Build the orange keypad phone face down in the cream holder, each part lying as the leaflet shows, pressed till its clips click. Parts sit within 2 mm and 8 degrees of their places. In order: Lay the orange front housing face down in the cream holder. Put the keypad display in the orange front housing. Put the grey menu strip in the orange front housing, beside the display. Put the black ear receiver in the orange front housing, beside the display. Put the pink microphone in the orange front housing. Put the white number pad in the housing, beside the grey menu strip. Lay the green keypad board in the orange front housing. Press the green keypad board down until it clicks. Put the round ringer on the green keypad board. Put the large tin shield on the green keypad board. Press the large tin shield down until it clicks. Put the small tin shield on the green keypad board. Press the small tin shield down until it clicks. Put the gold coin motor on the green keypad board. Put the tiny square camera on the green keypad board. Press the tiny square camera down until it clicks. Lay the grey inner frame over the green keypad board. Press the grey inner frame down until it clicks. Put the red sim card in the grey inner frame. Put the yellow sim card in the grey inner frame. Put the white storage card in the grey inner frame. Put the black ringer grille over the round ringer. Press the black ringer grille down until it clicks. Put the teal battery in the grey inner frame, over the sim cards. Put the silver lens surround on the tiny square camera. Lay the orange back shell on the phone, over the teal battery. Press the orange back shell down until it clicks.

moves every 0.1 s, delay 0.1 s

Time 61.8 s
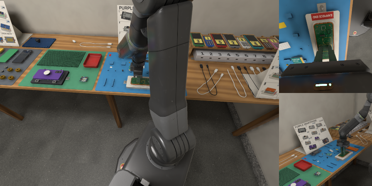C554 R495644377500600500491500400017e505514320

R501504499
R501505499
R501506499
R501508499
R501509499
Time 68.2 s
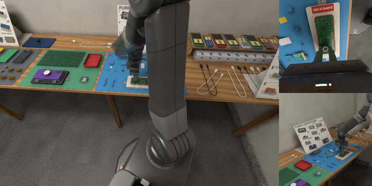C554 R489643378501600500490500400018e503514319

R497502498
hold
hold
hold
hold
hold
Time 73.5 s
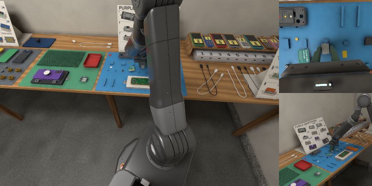C554 R502649415502594533600498499029e505522337

hold
R500500499500500500497
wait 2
R501500499500500500490
R501500499500500500490
hold
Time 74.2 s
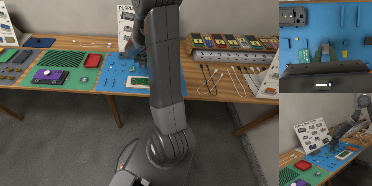C554 R502649415502594533600498499023e505522337

hold
R500493499
R500486497
R499482488497501501500
R497483476494501501500
R494487463490502502500
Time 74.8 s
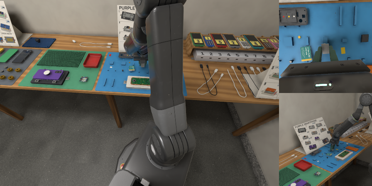C554 R501643410502596529600499498023e506519331

R492491452488503502500
R491495448487503502500
R491499448487502502500
R493503456488502502500
R495506465490502501500
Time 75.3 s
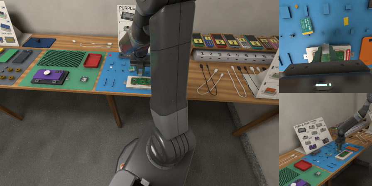C554 R496641385499600508600501493023e507513319

R497507476493502501500
R498506484496501501500
R499504492
R500502496499500500500
R500501499
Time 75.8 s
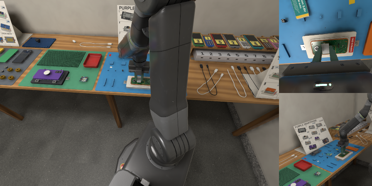C554 R495644377499600501600501492023e506513319

hold
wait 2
R501501499
R501502499499500500500
hold
hold
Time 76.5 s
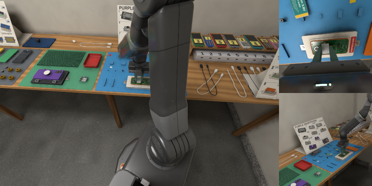C554 R495644377499600499600501492023e506514320

hold
R500500499500500500510
R500500499500500500503
hold
hold
hold
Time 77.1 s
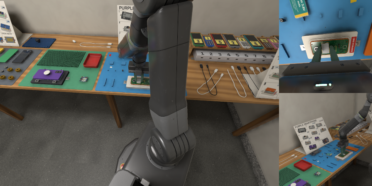C554 R495645377499600499600501492026e506514320

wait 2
R501498500
R501497500
R501497499
R500498499501500499500
R500499499
hold
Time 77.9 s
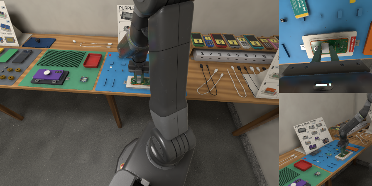C554 R495644377500600500600500492026e506514319

hold
R501500499500500500474
hold
hold
hold
hold
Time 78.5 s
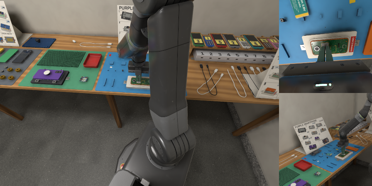C554 R495644377500600500600500492000e506514319

hold
R500500500
R500503500
R501505499
R501506499
R501507499
R501508499
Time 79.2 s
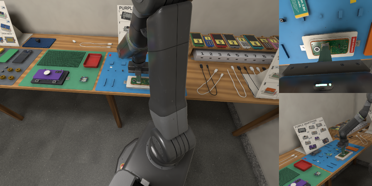C554 R495645378500600500600500492000e505514321

R501508499
hold
hold
R501502499
R503496499500501500500
R512491503500508500500
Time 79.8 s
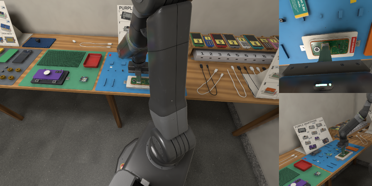C554 R495644377500600500600500491000e506514320

R524487508500517500528
R537488513500525500500
R546491517500530500500
R550494518500533500500
R551496519500533500500
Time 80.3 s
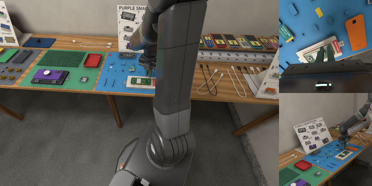C554 R514639385499600500585500448029e514513321

R551498519500533499500
R551500519500533499500
R550503518500533499500
R550505518500533499500
R550508518501533499500
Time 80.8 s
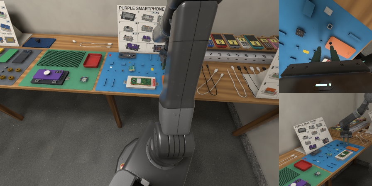C554 R541640395500600499539500408028e524517331

R548511517501532500500
R540513514500528500500
R530513511500522499500
R520511507501515499500
R512509503501509500500
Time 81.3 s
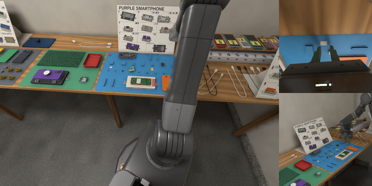C554 R560647401500600500494500400028e533523341

R506505501500505500500
R502503500
R500501500
hold
hold
hold
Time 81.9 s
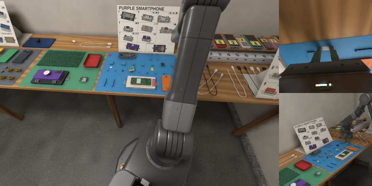C554 R562649402500600500490500401028e535525343

hold
hold
R499499499
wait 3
R500503498
R500505498
R500504499
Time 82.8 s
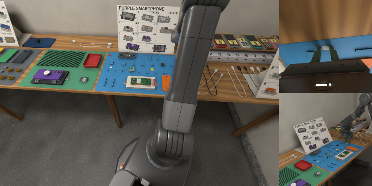C554 R562650402500600500490500401028e535525343

R500502499
hold
hold
R500499499501500500495
hold
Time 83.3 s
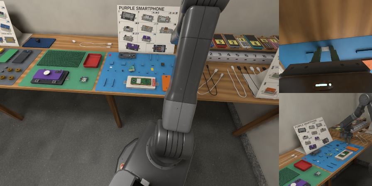C554 R562651402500600500490500401028e535525343

R500499499500500500500
hold
hold
hold
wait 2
R500487500
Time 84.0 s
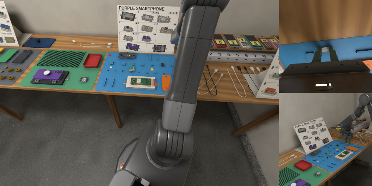C554 R562650402500600500490500401024e535525343

R499475499
R492472495
R483475491
R471476486
R461477481500499500500
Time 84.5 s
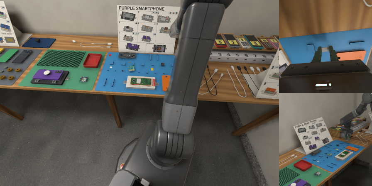C554 R555638399500600500490500401024e530518333

R455482478
R453488478
R452494477
R452498477
R452501477
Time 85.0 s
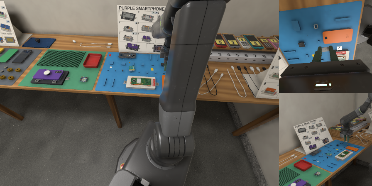C554 R530632388501600500490500400024e520512319

R452505477500499501500
R453511478
R456516479
R465519483
R474519488
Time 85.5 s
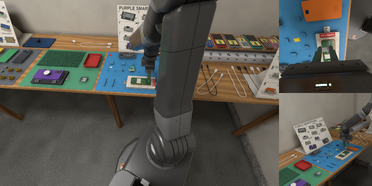C554 R506638377500600500491500400024e512511315

R484516493
R491512495
R497508497
R499503499
hold
